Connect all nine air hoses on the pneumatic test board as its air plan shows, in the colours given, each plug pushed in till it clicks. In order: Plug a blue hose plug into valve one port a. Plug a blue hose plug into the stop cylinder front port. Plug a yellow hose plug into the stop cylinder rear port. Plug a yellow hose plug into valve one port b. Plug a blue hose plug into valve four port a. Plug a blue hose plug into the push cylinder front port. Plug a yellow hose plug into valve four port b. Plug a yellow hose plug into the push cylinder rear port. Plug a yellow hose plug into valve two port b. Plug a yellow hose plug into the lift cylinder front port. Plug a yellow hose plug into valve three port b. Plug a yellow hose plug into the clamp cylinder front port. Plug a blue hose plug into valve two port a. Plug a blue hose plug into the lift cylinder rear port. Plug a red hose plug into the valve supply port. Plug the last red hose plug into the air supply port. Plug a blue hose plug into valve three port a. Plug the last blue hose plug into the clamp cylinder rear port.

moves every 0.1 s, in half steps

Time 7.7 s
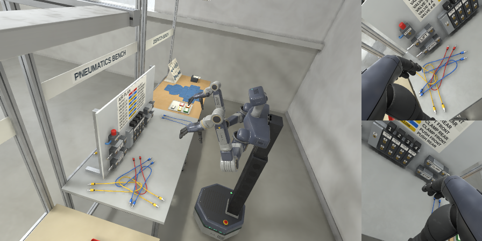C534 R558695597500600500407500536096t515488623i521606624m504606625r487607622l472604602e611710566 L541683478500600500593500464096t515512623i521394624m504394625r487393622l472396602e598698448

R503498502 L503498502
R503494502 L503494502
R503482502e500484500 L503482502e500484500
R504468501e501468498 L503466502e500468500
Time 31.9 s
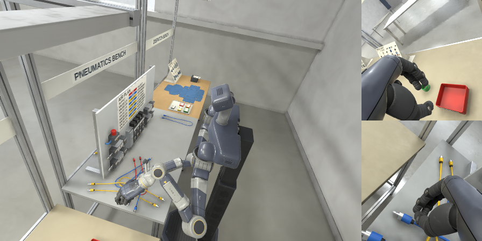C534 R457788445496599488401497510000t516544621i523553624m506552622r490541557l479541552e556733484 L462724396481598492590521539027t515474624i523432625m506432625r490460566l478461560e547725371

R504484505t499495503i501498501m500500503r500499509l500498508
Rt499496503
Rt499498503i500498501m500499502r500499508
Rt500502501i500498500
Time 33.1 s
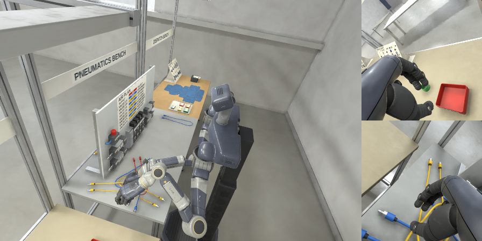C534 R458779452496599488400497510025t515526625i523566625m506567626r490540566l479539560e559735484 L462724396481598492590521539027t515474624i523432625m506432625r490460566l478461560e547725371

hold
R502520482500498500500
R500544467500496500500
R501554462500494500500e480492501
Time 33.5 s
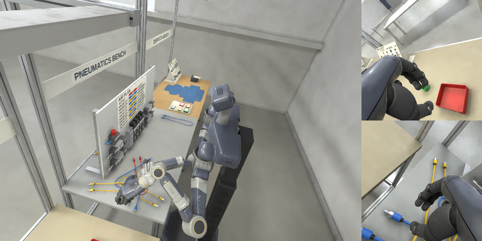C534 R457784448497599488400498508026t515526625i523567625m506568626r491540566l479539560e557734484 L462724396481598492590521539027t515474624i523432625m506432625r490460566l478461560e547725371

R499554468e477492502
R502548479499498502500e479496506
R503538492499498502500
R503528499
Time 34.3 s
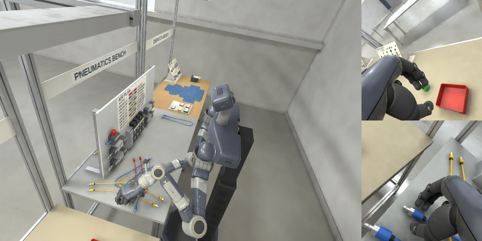C534 R457798443497599488400497505026t515526625i523567625m506568626r491540566l479539560e553734486 L462724396481598492590521539027t515474624i523432625m506432625r490460566l478461560e547725371

hold
Rt500506500i500495500m500494500
hold
Rt500506500i500495500m500494500
Rt500505500i500494500m500494500
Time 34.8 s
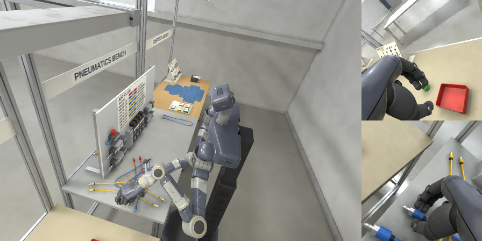C534 R457798443497599488400497505017t515531625i523563626m506563626r491540566l479539560e553734486 L462724396481598492590521539027t515474624i523432625m506432625r490460566l478461560e547725371

Rt500505500i500495500m500494500
Rt500505500i500494500m500494499
Rt500506498i500497499m500496498
Rt501516494i499493497m500493496r499500498l500501498
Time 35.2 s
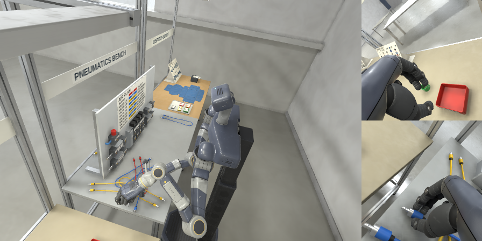C534 R457798443497599488400497505011t515533625i524559626m506558626r491540566l479539560e553734486 L462724396481598492590521539027t515474624i523432625m506432625r490460566l478461560e547725371

Rt502525490i498490496m499489494r500500497l500500497
Rt503526489i498488495m499488493
Rt503526489i498487495m499486493r500500497l501500497
R502490504r500500497
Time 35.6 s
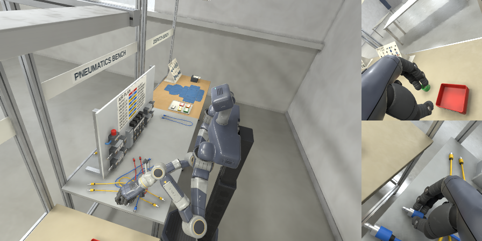C534 R457798443497599488400497505008t516535624i524558625m507559626r490540562l479539556e553734486 L462724396481598492590521539027t515474624i523432625m506432625r490460566l478461560e547725371

R503476507t502525490i498488496l501501498
R504456512t502522492i498491497m498487494r500500497l500500498
R504438515t501507497i499496499m499497499l500500498
R504442515t501509497i498494498m499496499r500501497l500500498
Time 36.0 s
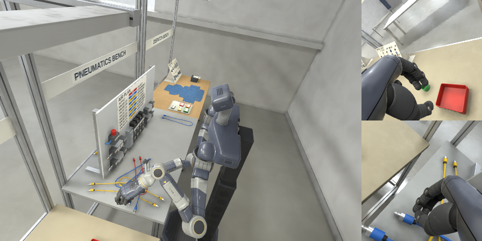C534 R457789445497599488400497505000t516546621i523554624m506551622r491540559l479539554e556734485 L462725396481598492590521539027t515474624i523432625m506432625r490460566l478461560e547725371

R503470509t499495503i500498501m501500503r500500507l500500506
R502492504t499496503
Rt499498503i501497501
Rt500502499i500498499m500498499
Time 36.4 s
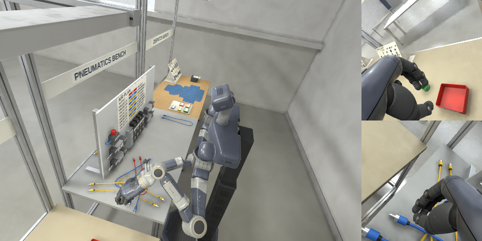C534 R457786446497599488400497505000t516541624i524553626m507551626r491540566l479539559e557734484 L462724396481598492590521539027t515474624i523432625m506432625r490460566l478461560e547725371

R507490500t500501499i500500499m500500499
R519476496t500494500i501506500m500507500
R529462495498500499500t499486501i500512501m500512501
R532448495496500495500t499485500i500514500m500516500e522490481
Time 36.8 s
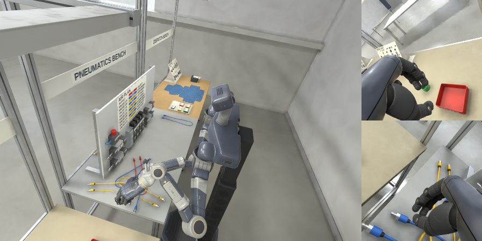C534 R460781445497599487400498505005t515537624i525557626m507557625r491540566l479539560e560734483 L462724396481598492590521539027t515474624i523432625m506432625r490460566l478461560e547725371

R526440498491500489500t500489500m500511500e511478476
R517438499487500484500t500495500e495470475
R509452501488500485500
R503476502
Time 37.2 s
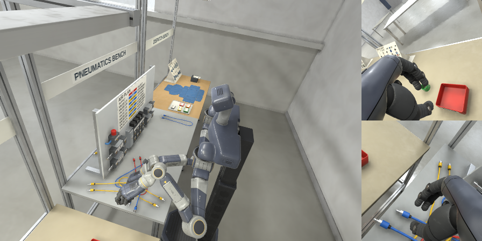C534 R465769444506598480400508505026t515526624i524567625m507567625r491540566l479539560e561729479 L462724396481598492590521539027t515474624i523432625m506432625r490460566l478461560e547725371

hold
hold
hold
R502498501e489510512
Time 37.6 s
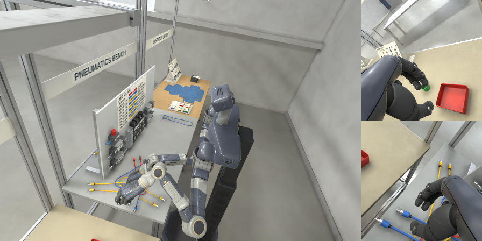C534 R464769444507598479400508505026t515526625i524567625m507568625r491540566l479539560e561729478 L462724396481598492590521539027t515474624i523432625m506432625r490460566l478461560e547725371

Re482524527
Re479528532
Re479526532
R503498502498500499500e478524533
